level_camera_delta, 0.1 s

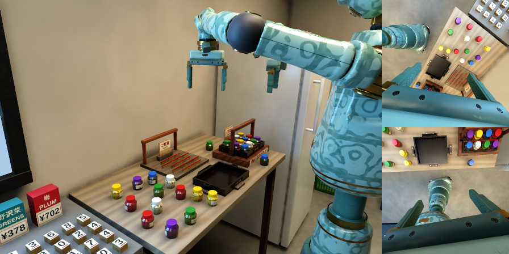R 344 189 1134, 0 100 0, 45 0 89, 110. L 56 156 957, 0 100 0, -95 0 32, 110. Base. Camera 642, 0 31 95, 100 -1 0

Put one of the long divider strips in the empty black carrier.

R500500500500500500500 L500523499
